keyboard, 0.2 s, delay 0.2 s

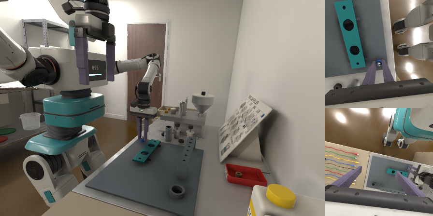R -194 47 528, 0 100 0, 22 0 97, 128. L -84 365 818, 0 100 0, -95 -1 30, 21. Base. Camera 394, 1 24 97, 100 -6 0

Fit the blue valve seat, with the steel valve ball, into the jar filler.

L> d1 r29 x21
